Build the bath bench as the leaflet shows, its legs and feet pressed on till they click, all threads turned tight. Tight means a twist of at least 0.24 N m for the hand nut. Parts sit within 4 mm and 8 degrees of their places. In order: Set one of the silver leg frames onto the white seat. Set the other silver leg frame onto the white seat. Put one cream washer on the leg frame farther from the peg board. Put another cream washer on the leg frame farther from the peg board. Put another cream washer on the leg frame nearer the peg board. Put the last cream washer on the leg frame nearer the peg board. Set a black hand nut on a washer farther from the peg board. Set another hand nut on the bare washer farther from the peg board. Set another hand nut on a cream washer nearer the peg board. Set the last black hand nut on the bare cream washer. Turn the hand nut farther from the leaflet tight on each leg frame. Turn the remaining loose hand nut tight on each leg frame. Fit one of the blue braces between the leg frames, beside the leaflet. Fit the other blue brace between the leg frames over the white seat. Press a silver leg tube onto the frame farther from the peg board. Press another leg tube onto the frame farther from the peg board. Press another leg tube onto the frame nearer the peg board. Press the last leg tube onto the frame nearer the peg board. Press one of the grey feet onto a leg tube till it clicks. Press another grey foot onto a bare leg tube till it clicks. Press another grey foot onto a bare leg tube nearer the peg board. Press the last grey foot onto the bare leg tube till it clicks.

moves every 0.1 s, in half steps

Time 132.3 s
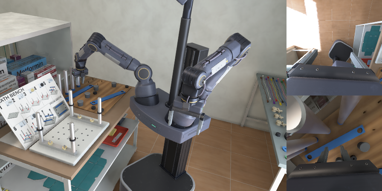C528 R391700657488598515578500563039e436597597 L551638446500600500409500542110e606561499

hold
hold
B502503494
B506510484
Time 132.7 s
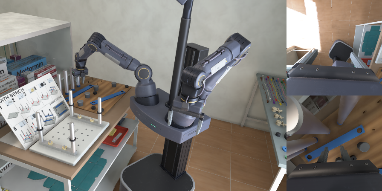C528 R392700658488598515578500562039e436597597 L550638446500600500410500543110e606561498

B511518470
B516525458
B520530447
B524536437
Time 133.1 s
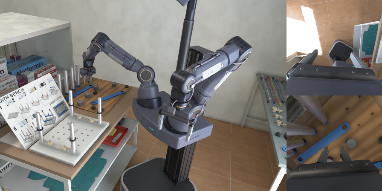C528 R407700665490598516586500552039e442597598 L536638434500600500416500554110e599561482

B527540429
B529543422
B530544421
B532546418
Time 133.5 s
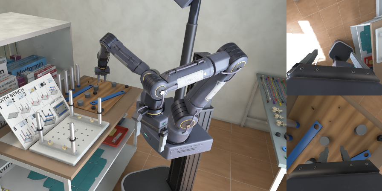C528 R435700674494598518595500531039e454597601 L510638419500600500430500571110e583561453

B531545420
B529542425
B527540430
B524535437
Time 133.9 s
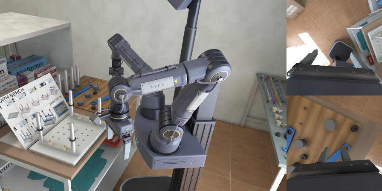C528 R460700675497598519599500513039e466597600 L485638411500600500445500583110e560561427

B519529448
B515523458
B510517472
B505509485
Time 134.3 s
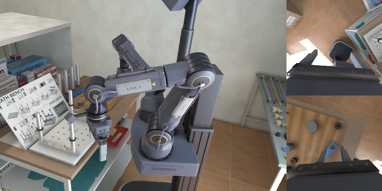C528 R476699673500598519600500500039e473597598 L468638408500600500456500590110e544561415

hold
hold
hold
hold
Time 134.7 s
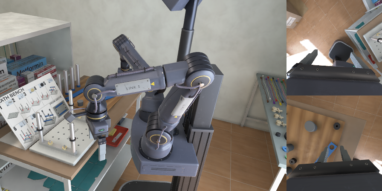C528 R477700674500598519600500500039e474597598 L467638409500600500456500590110e543561415

hold
hold
R497498497500500500507
R470498490500498500500
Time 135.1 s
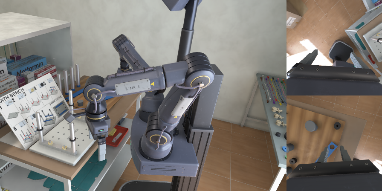C528 R476700673500598519600500500040e473597598 L467638409500600500456500590110e543561415

R439500478500494500500
R415502471501492501500
R407506468503490500500
R401508468503488500500
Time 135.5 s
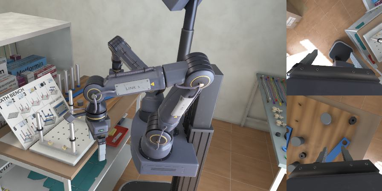C528 R459701668499598520600500506046e468599593 L467638409500600500456500590110e543561415

R400510469501484501500
R401510471501478501500e466524471
R404512471503474500500
R411512472504470501500
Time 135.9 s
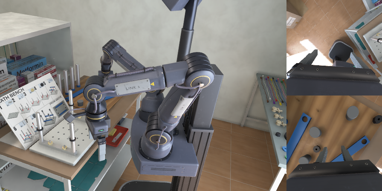C528 R438703662496598521598500522046e460604587 L467638409500600500456500590110e543561415

R421512477504470501500
R437510481504474501500
R448510481501480501500
R459506484501484501500
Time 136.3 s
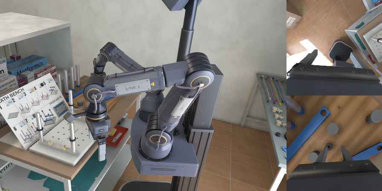C528 R425706658491597522592500538046e457607584 L467638409500600500456500590110e543561415

R468504487501490501500
R473500490501494501500
R480500491
R490498496
